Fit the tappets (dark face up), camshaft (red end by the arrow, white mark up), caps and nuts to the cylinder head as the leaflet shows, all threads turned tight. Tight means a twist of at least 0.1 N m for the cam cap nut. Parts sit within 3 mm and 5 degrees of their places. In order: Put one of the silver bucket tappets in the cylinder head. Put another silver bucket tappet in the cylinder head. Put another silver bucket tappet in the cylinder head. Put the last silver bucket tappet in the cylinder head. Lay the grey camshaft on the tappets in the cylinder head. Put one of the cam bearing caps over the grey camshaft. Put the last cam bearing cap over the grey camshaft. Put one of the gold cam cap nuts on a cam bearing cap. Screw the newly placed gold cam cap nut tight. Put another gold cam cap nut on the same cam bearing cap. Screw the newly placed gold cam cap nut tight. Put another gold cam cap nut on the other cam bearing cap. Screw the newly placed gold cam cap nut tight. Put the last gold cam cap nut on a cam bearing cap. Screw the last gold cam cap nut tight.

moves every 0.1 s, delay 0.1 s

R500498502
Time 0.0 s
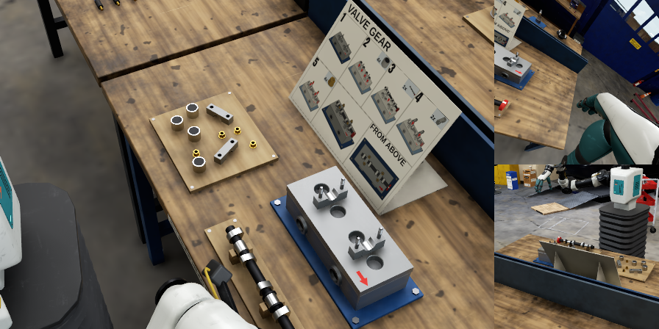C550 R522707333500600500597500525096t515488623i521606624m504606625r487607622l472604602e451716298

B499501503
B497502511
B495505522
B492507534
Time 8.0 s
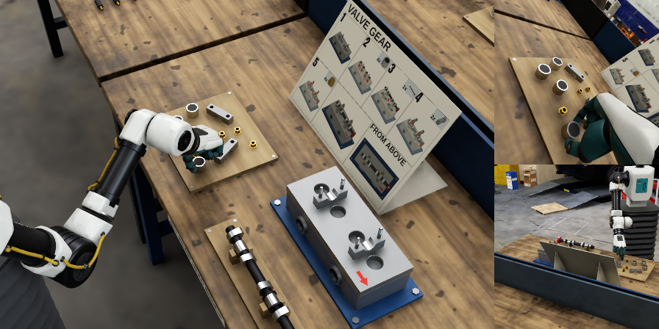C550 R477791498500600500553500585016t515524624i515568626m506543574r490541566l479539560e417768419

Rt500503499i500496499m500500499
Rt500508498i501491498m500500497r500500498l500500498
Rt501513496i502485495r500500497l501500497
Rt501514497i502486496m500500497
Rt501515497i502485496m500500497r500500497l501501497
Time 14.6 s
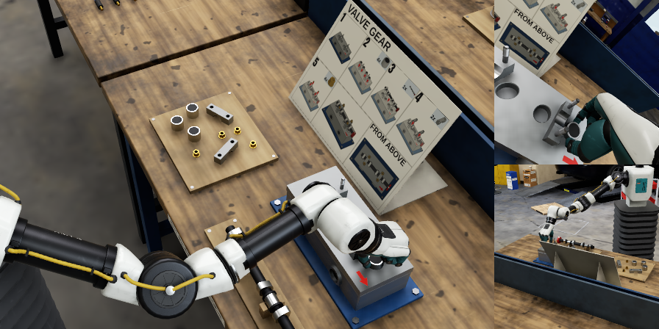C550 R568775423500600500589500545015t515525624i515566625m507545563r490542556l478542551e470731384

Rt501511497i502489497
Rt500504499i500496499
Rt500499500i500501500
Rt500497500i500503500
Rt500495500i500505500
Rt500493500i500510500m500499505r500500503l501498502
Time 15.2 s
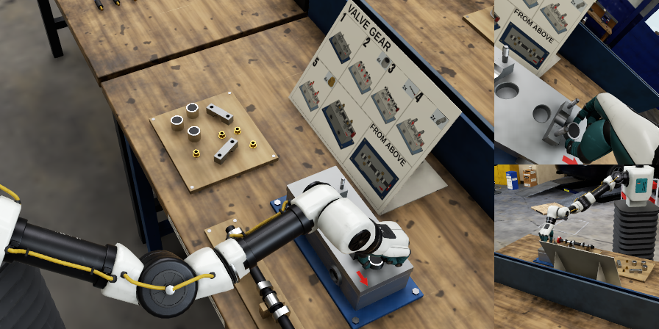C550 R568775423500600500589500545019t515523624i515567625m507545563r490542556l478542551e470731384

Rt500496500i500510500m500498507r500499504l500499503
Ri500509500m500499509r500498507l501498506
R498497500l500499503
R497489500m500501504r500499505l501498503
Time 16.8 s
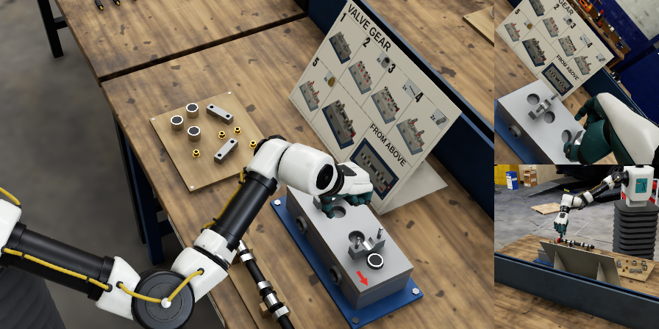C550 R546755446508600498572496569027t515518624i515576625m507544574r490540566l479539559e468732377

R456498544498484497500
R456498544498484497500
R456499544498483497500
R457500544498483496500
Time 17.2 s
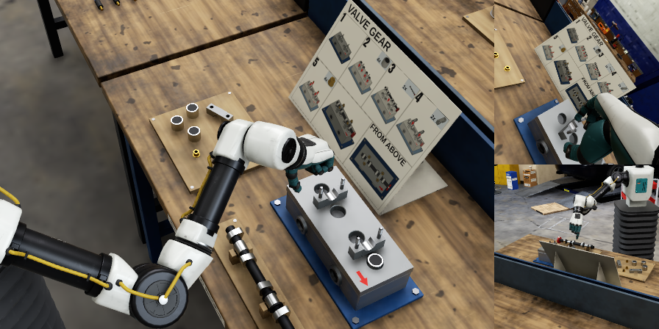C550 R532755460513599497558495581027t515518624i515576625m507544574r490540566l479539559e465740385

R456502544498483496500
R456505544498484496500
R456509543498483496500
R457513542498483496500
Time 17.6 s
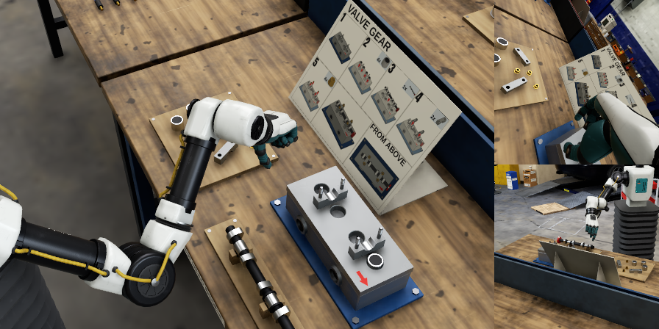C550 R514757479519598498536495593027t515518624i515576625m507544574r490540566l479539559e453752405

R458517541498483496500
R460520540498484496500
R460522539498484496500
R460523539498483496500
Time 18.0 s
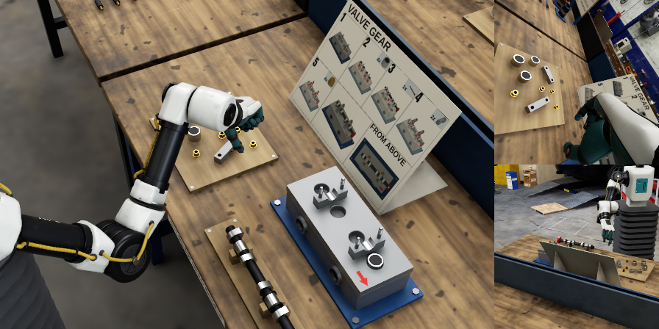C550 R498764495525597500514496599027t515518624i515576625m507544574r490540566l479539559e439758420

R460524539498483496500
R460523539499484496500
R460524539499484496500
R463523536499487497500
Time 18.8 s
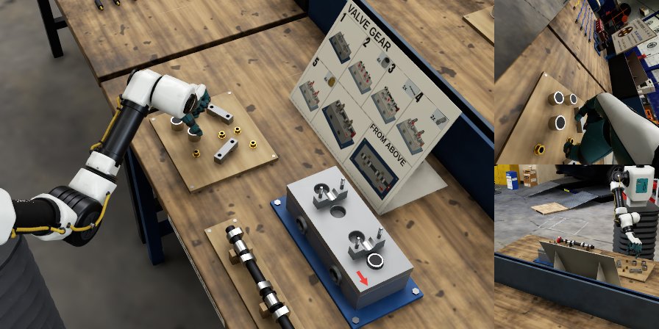C550 R473783522532595506481500598027t515518624i515576625m507544574r490540566l479539559e417759437

hold
hold
hold
hold
hold
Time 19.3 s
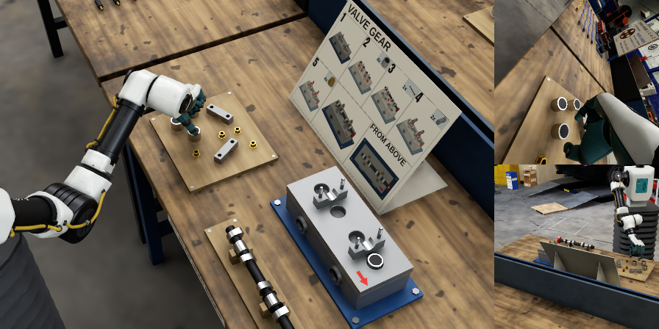C550 R472784523532595506480500598027t515518624i515576625m507544574r490540566l479539559e417759438

R499499499
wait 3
R499504500
R499509500
R499513500
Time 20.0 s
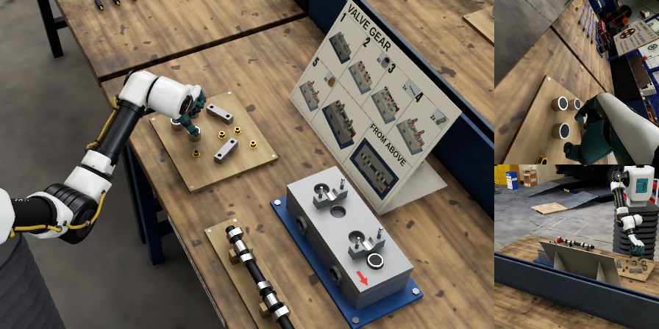C550 R472786523532595506480500598027t515518624i515576625m507544574r490540566l479539559e417759437

R500511500
R500511499
R499509499
hold
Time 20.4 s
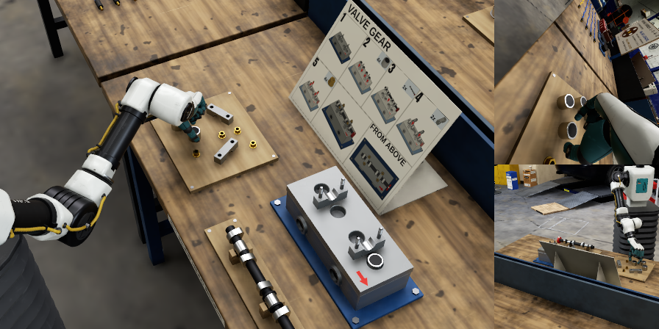C550 R472791523532595506480500598027t515518624i515576625m507544574r490540566l479539559e416760436

hold
R499498500
Rt500504500i500495500
hold
Ri500495500
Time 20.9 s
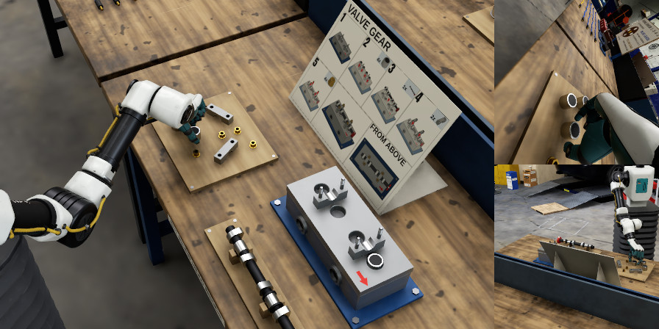C550 R472792523532595506480500598023t515521624i515572625m507544574r490540566l479539559e416760436

Rt500504500i500495500
Ri500495500
Rt500503500i500495500
Rt500503500i500495500
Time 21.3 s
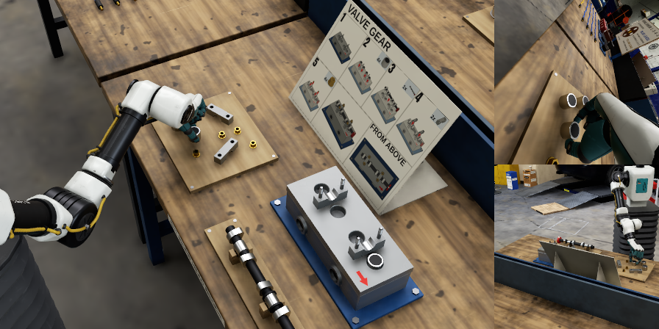C550 R472792523532595506480500598017t515524624i515567626m507544574r490540566l479539559e416760436

Rt500499500i500499500
Rt501505499i501494498m500500499
Rt501511498i502489497m500500497r500500497l500501498
Rt501515497i502486496l501500497
Ri502488497m500500497l501501497
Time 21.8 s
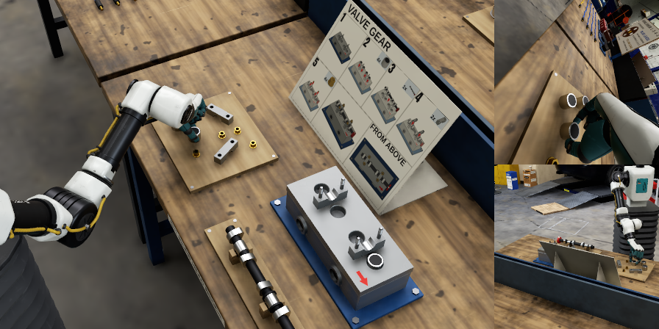C550 R472792523532595506480500598015t515524624i516565625m507544572r490540564l479539558e416760436

Rt501515496i502487496m500500497r500500497l501501498
Rm500500497l500500498
Ri501486496m500500497r500500497l500500498
Rt501514497m500500497r500500497l500500498
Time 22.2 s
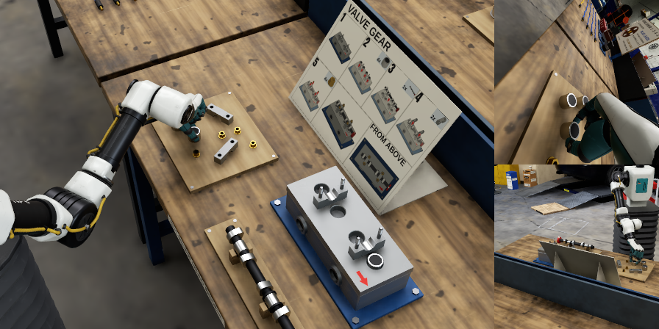C550 R472792523532595506480500598014t515525624i516565625m507544568r491540561l479539555e416760436

hold
R499497500m500500497r499501497l500501498
R499489499500501500500
R501480498
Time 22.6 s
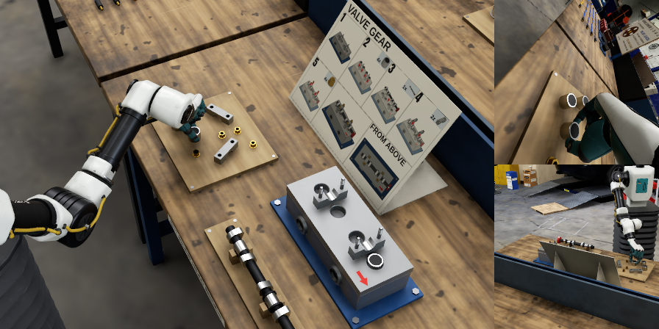C550 R472791523532595506480500598015t515525624i515565625m507544565r490541557l479541552e416760436

R506471493500503500500m500501498r500501499l500501499
R512467486500506500500
R523466476500511500500
R531467468500514500500r500502499
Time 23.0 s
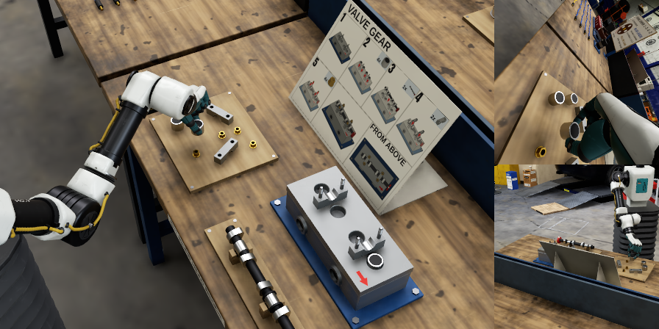C550 R477780518532595504488500599015t515525624i515565625m507545563r490541557l478542551e420759435

R537469463500516500500
R538469462500517500500
R538469462500517499500
R538469462499517499500
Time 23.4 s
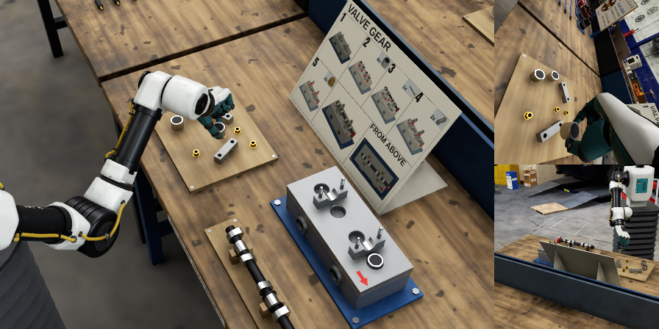C550 R492769504532595498509499600015t515525624i515565625m507545563r490543556l478542551e431759428

R538469462499517500500
R538470462500517500500
R539473461500517500500
R540476459500518500500
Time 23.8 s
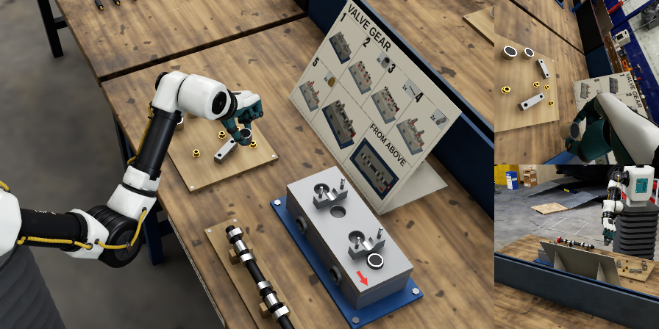C550 R507758489531595490531500595015t515525624i515565625m507545563r490543556l478542551e443755420

R542481458500519500500
R542486458500519499500
R542491458499519499500
R543494458499519499500
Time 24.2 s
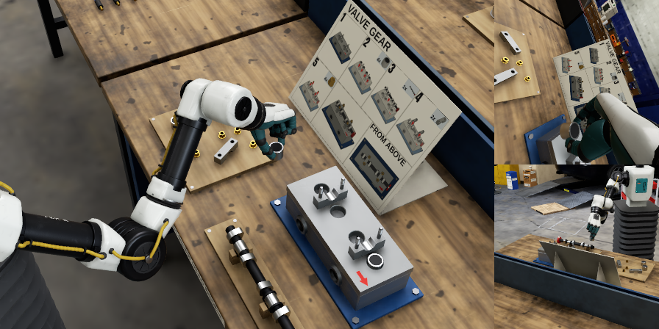C550 R524753473527595482554500584015t515525624i515565625m507545563r490543556l478542551e455749410

R543497458500519500500
R543497457500519500500
R543497457500519499500
R543497457500519499500
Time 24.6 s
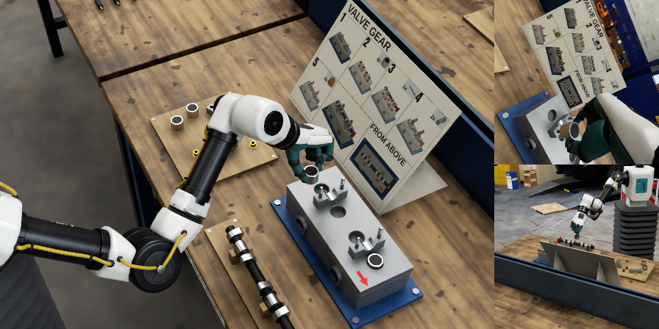C550 R541753456521595476574500568015t515525624i515565625m507545563r490543556l478542551e462743402

R542499458500518499500
R539502460500517500500
R531511468500514499500
R521520478499510499500
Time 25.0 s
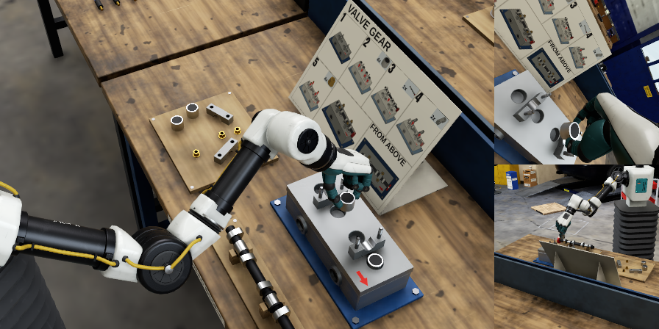C550 R556754441515595472587500549015t515525624i515565625m507545563r490543556l478542551e467737399

R510529488499505499500
R503531495
R499529499
R498523500
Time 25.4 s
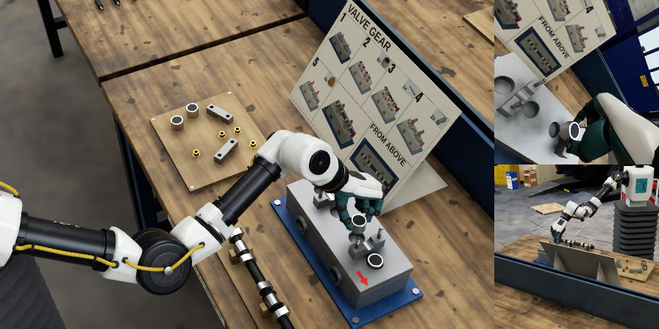C550 R560765438514594471589500545015t515525624i515565625m507545563r490543556l478542551e466738399

R498512500
hold
hold
hold
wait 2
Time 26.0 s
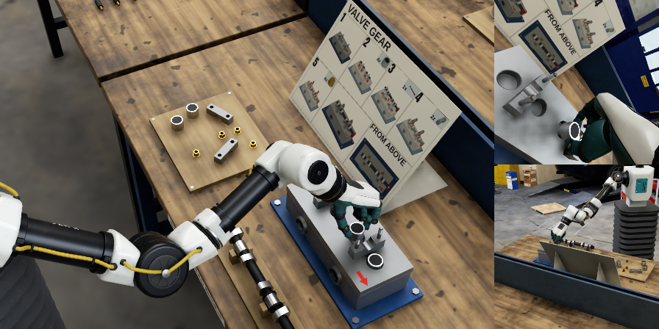C550 R559770438515594471589500546015t515525624i515565625m507545563r490543556l478542551e464740399

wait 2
R499497500
R500499500
R501501500
R500503500
R499503500
R498504500
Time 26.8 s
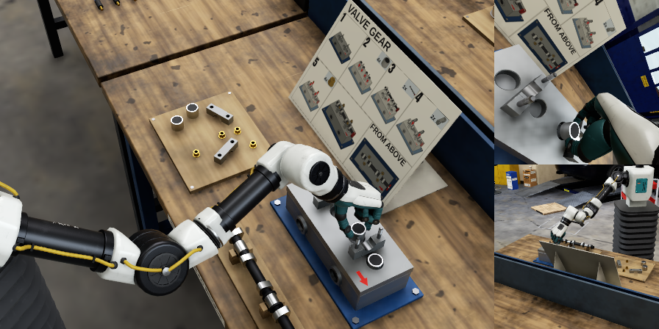C550 R560771438515594471589500545015t515525624i515565625m507545563r490543556l478542551e464740400

R498504499
R498504499
R498504499
R498504500
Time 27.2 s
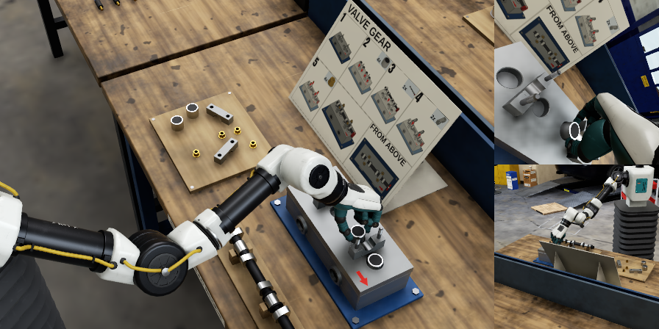C550 R560774438515594471589500546015t515525624i515565625m507545563r490543556l478542551e464741400

R498503500
hold
hold
Rt501511497i502490497
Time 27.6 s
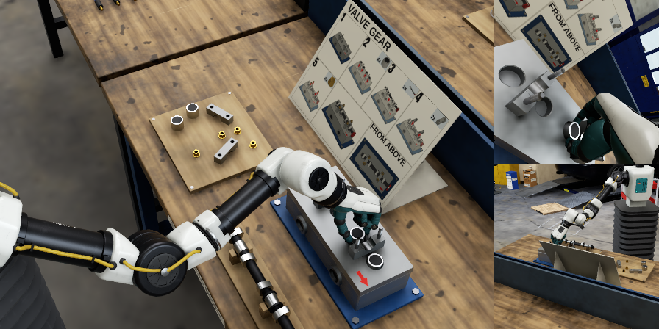C550 R560775438515594471589500545015t515525624i515566625m507545563r490543556l478542551e463741400

Rt500504499i500496499
Rt500499500i500501500
Rt500497500i500503500
R499498499t500495500i500505500
Rt500492500i500509500m500499505r500498504l500499501
Ri500509500m500499506r500499503l500498505
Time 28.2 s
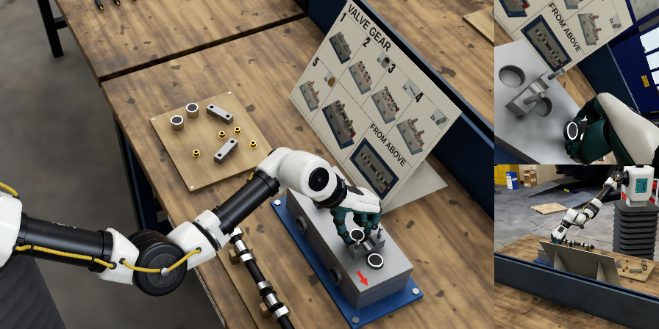C550 R560775438515594471589500546021t514522624i515569625m507545563r490543556l478542551e463741400

Rt501496500i501508500m499500506r500498507l500499504
R498497500t501500500m499500506r500500504l500499503
R498489500m500500505r500500504l500500502
R498479500t500504500i500499500m500499504r500499504l501499504
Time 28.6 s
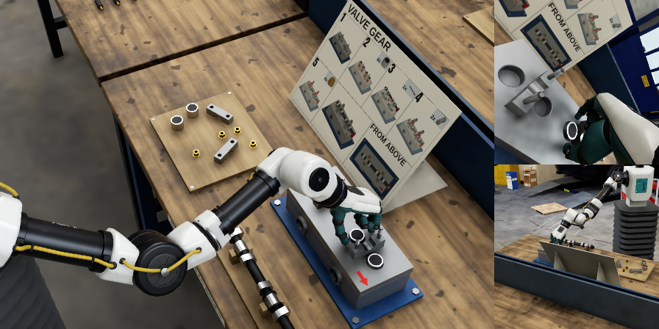C550 R560774438515594471589500546029t515517624i516579625m506544572r490541563l478540556e464741400

R499467499t500509499i500492499m500500501r500499502l501500502
R497462500t500501500i500497500m500500501r500499502l501500502
R493461504500498501500t500503500i500497500
R487464511501496501500t500496501i500502501
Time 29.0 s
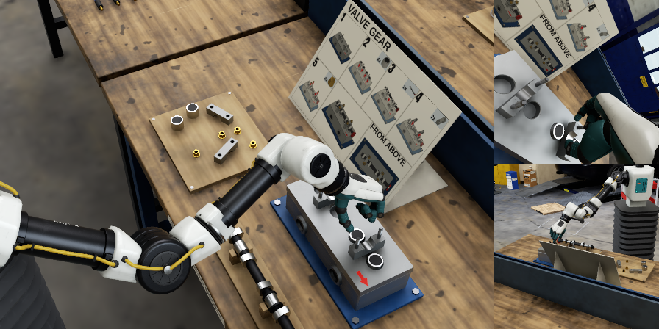C550 R560762438515594471589500546023t515521624i516574625m506544574r490540566l479539559e466738400

R476474521501492502500i499501500
R466485530501488503500
R458494537502485504500
R456497539502484504500
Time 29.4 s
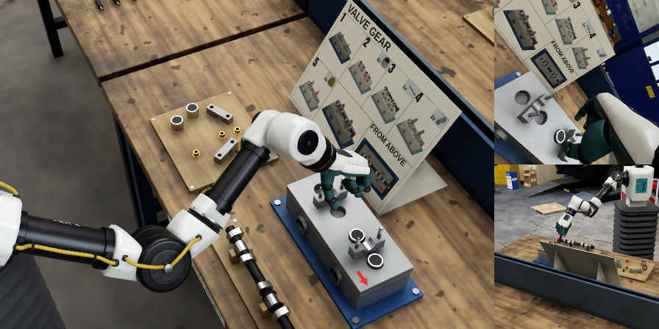C550 R549755449516595475581502558026t515519625i515575625m506544574r490540566l479539559e465740401

R456498540502484505500
R456498540502484505500
R455498541502484505500
R455498541502484504500
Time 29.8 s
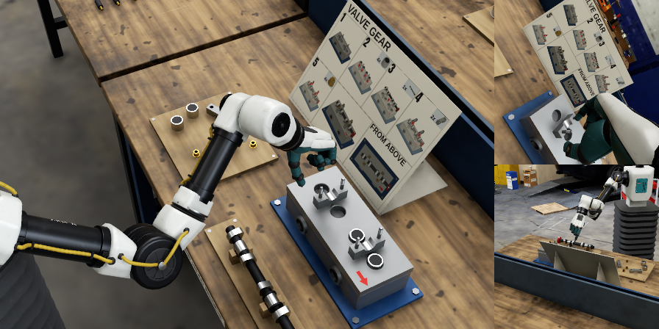C550 R534755463515597480569504572026t515519625i515575625m506544574r490540566l479539559e461743405

R456500541502484504500
R456501540503483504500
R456504540503483505500
R456507540502483505500
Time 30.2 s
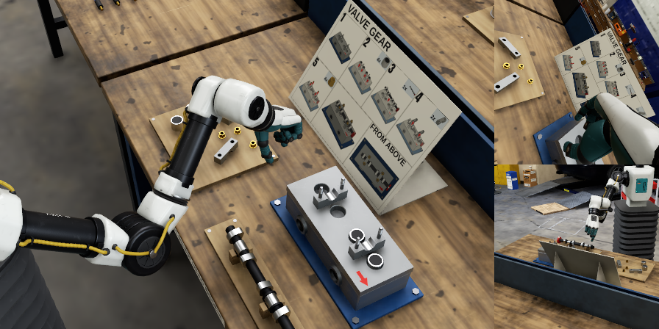C550 R516756481514598487549505587026t515519625i515575625m506544574r490540566l479539559e453749416

R457511539502484505500
R457514539502483504500
R459516538503483504500
R458518539503483504500
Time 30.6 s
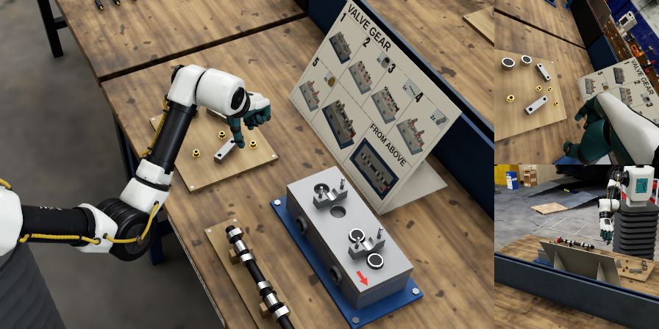C550 R500762496511599492528505596026t515519625i515575625m506544574r490540566l479539559e444752426

R459519538502484504500
R459519538502484504500
R459518538502483504500
R458519538502483505500
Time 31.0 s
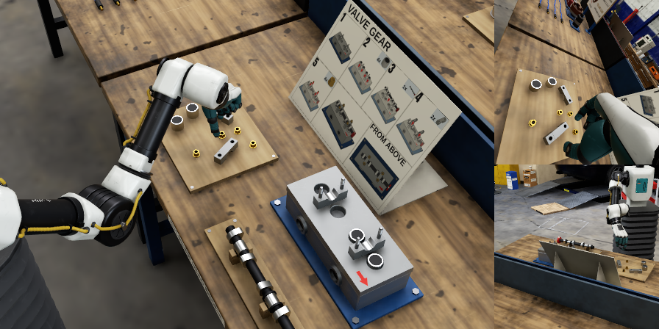C550 R484770511506600496506504600026t515519625i515575625m506544574r490540566l479539559e434753435

R458518538503483504500
R459519538503484504500
R462519535502487503500
R467519530501491503500
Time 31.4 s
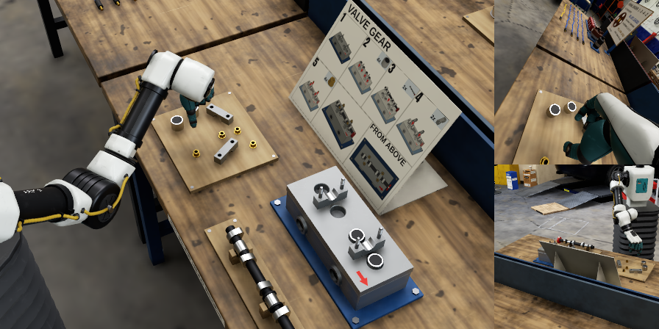C550 R469778526501600499485501599026t515519625i515575625m506544574r490540566l479539559e427750443

R475517522501495501500
R483513515
R491506507
hold
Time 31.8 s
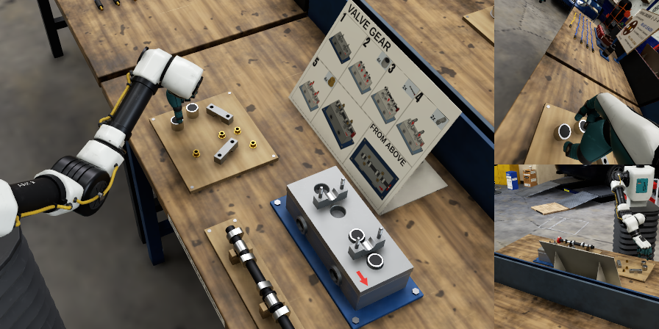C550 R462784532500600500481500598026t515519625i515575625m506544574r490540566l479539559e422749447

hold
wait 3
R499499499
hold
hold
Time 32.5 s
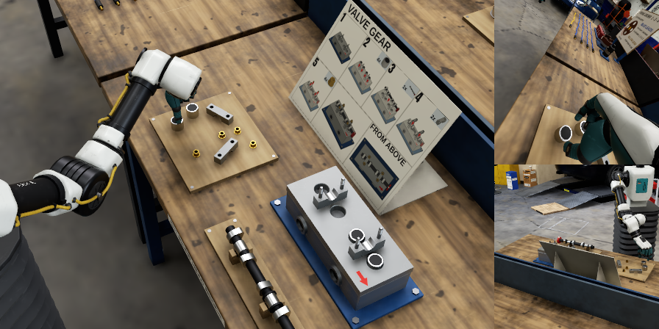C550 R462784532500600500481500598026t515519625i515575625m506544574r490540566l479539559e422749446

hold
R498504500
R498509500
R497513499
R498512499500499500500
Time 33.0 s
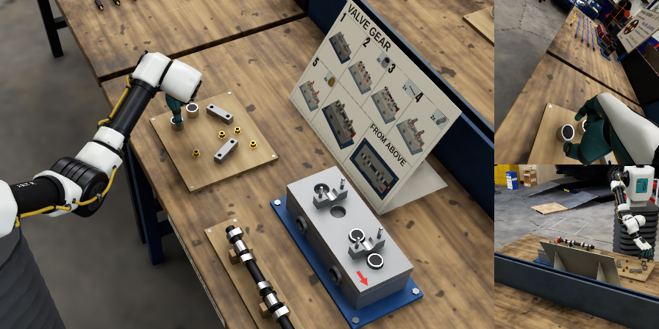C550 R462787532500600500481500598026t515519625i515575625m506544574r490540566l479539559e422750446

R498510499
R499508500
R499505500
hold
